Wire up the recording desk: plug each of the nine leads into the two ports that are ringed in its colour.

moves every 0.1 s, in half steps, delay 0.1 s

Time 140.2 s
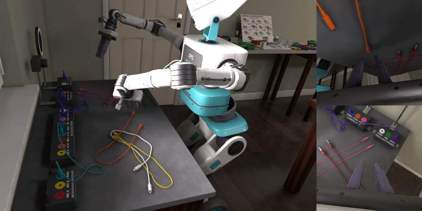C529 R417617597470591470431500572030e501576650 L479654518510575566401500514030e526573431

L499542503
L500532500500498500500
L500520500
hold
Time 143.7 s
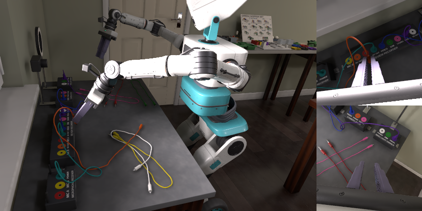C529 R417617597470591471431500572030e501576650 L428632438436577504506499600011e542565416

L464548449502518523500
L479550472502508510500
L488542490
L493530498
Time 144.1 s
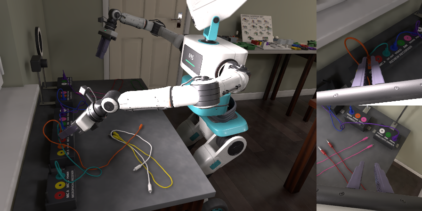C529 R417617597470591471431500572030e501576650 L421643428427567514519500598011e542579413

L498516501500500500500
hold
hold
hold
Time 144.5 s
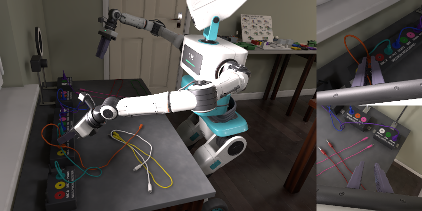C529 R417617597470591471431500572030e501576650 L420646428427567514519500598011e542580413

L501506502
L499510503
L501516502
L502518499
L504522499
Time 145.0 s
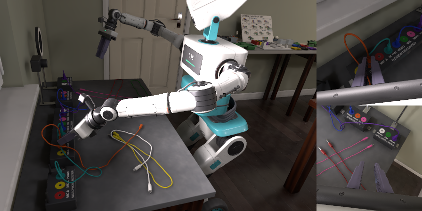C529 R417617597470591471431500572030e501576650 L420647428426566514519500598011e542582413

L504528499
L504530499
hold
R497502499
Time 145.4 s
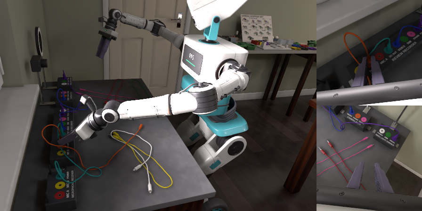C529 R417617597470591471431500572030e501576650 L420649428425565514519500598011e542582413

hold
hold
L505532502
L505548502
L505552502
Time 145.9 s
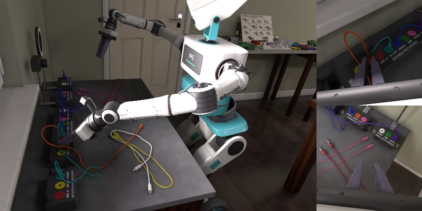C529 R417617597470591471431500572030e501576650 L420650428425565514518500598011e542583413

hold
L504530500
L503512501
L501500502
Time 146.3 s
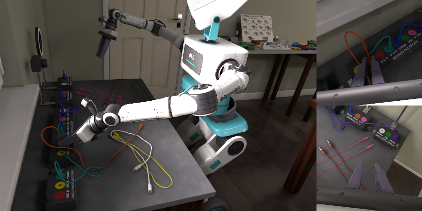C529 R417617597470591471431500572030e501576650 L420650428425564514518500598011e542583413

L501494502
L501496502
L501502502
L501504502
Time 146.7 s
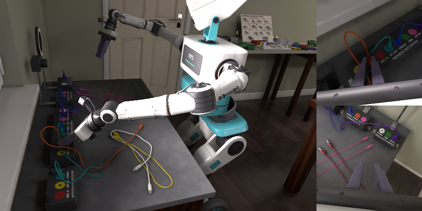C529 R417617597470591471431500572030e501576650 L420650428427567514519500598011e541583414

hold
hold
L501496502
L501490502
L501488502
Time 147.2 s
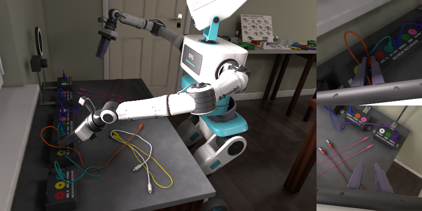C529 R417617597470591471431500572030e501576650 L420650428427567514519500598011e541582414

hold
hold
L501500502
L501508502
hold
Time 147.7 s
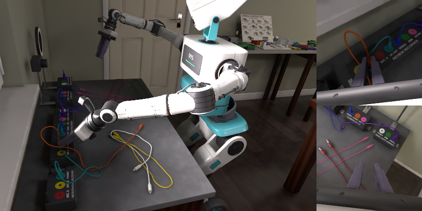C529 R417617597470591471431500572030e501576650 L420650428427567514518500598011e541583414

L501504502
hold
hold
hold
L501504502500500500510
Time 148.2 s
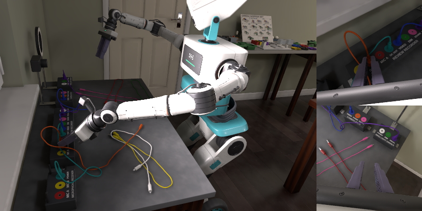C529 R417617597470591471431500572030e501576650 L420650428427566514518500598011e541583414

hold
hold
hold
R508500493502498499500 L506492498499500498500
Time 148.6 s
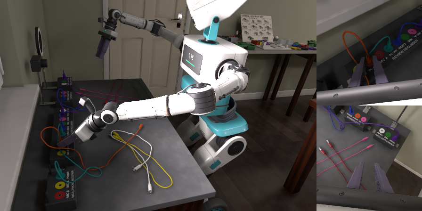C529 R417617597470591471431500572030e501576650 L420650428427566514519500598021e541583414

R519500482505498496500 L518480496
R534500466509498490500 L530464493499500496500e524466485
R550502450514496486500 L541450491500500494500e535456481
R564504436518494480500 L555436488499500492500e547452476
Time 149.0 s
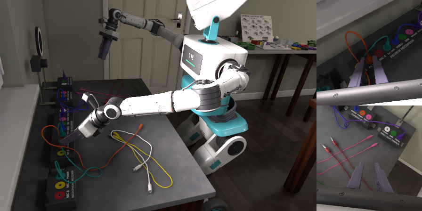C529 R424617590476594477429500571030e498574648 L426643427428569513518500598021e547576410

R579506424523492476500 L569426485498500490500e561446475
R585508418527492475500e453464441 L579422484497498486509e564450478
R585510418527492475500e450462429 L584424484498498484500e563460481
R585510418526492473500e449466419 L587428483498498482500e564460487
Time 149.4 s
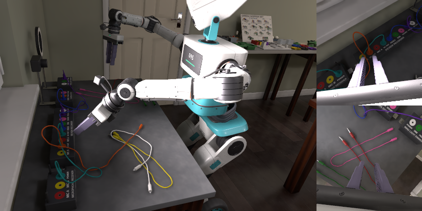C529 R442619572495600495425499566030e489566635 L443626424435575511517501599022e561565405

R587512417526492473500e451472407 L594434482496496478500e558468489
R585514418527492475500 L597440481497494475500e557474492
R585516418528492477500e463474388 L603448479497494475500e553478493
R585518418528492477500e474464377 L599470480497494475500
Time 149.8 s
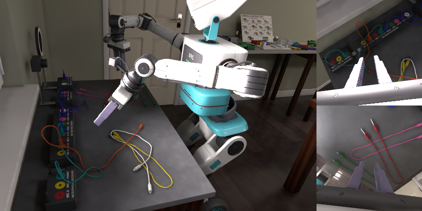C529 R461622554513598517421500561030e479560612 L465613420447585506513501599030e574559403

R584518420528494477500e486464371 L587498483498496477500
R580524422527494480500e493482366 L562520488498498484500
R580530422527492480500e503494364 L530532495499498492500
R574534428524494483500e507512376 L510526498500498496500
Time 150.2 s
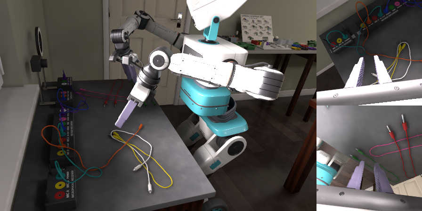C529 R480627536527588539418500557030e477555582 L478615417457590504510501599030e581561402

R559538440517496487500e506530402
R542540459509496490500 L500504500
R524536478505498496500
R509526490 L500500500
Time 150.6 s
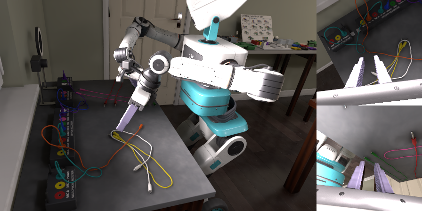C529 R489635527532581549416500555030e479562566 L479617417458591504510500599030e581561402

R503512497
hold
hold
hold
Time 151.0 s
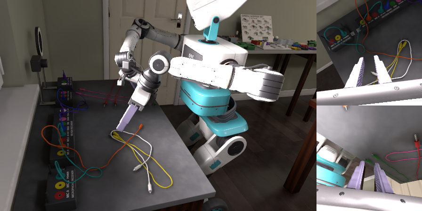C529 R490637526531582548417500555030e479562565 L479617417458591504510500599030e581561402

B501500504
B503500515
B505500531
R499500498 L501500497 B508500547
B510501558
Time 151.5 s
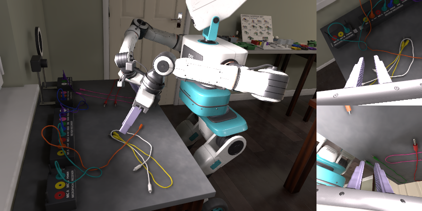C529 R489637520528582550413500549030e474562556 L485617410458591501504500600030e591561402

R501500497 L502500499 B512501564
R501500497 L502502499 B512501566
B511500565
B510500558
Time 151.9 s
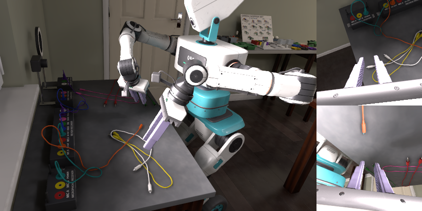C529 R490637500518582555405500531030e468563532 L508617391458591493484500599030e614561405

B508500547
B506501533
R499500503 L498498501 B503501517
L496498501
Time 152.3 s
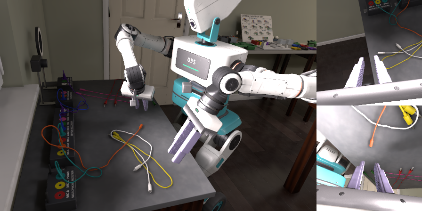C529 R492637487510582557402500518030e467563518 L525617382459590488471500596030e625561408

hold
hold
hold
hold
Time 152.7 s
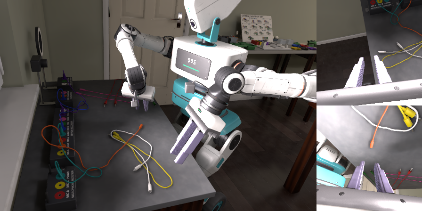C529 R492637487510582557402500519030e467562519 L524617382459591488471500596030e625561408

R500504500
R501520502500502500500
R499540503500504500500
R498554505500506500500
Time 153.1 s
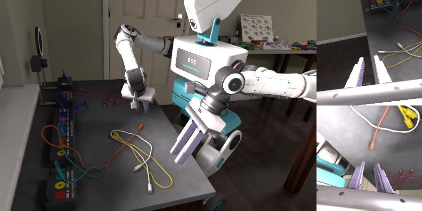C529 R492641487511582557402500520030e466565519 L524617382459591488471500596030e625561408

R498558505500506500500
R500560504500504500500
R501560502
R500556500
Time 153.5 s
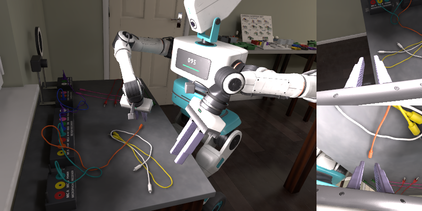C529 R492655488513581556403500523030e465572517 L524617382459591488471500596030e625561408

R500548500
R499534498498502501500
R500522500
R500510500
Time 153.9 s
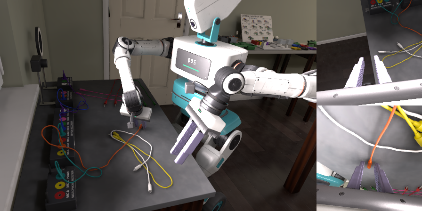C529 R492663488513582556403500524030e465577516 L524617382459591488471500596030e625561408

hold
R500502500500500500470
hold
hold
hold
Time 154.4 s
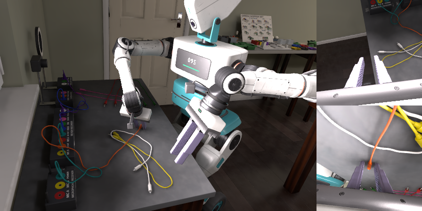C529 R492663488513582556403500524012e465577516 L524617382459591488471500596030e625561408

hold
hold
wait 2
R498482501
R494460502
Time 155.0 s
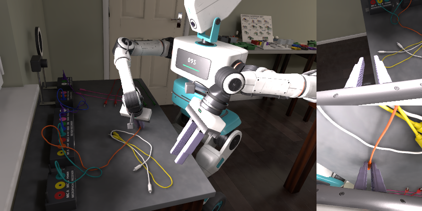C529 R492663488513582556403500524011e465576517 L524617382459591488471500596030e625561408

R485438506496502501500
R471428513491504503500e478442544
R443424523481508505500e462428582
R419426534471512509500
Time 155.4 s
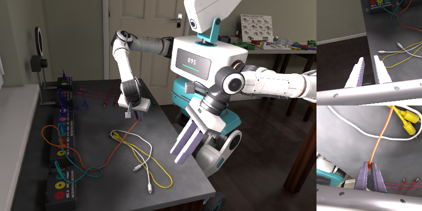C529 R487649490513585550403499526011e459564528 L524617382459591488471500596030e625561408

R404438540464516511500
R398448542461518515500
R393456544458520518500
R389462545456520520500
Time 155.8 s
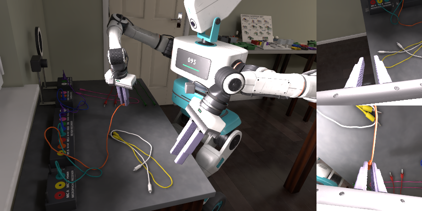C529 R465635499509597522408500538011e451555562 L524617382459591488471500596030e625561408

R384470545457520522500
R382474545458522524500
R381476546458522526500e525544638
R379480547458522530500e536552625
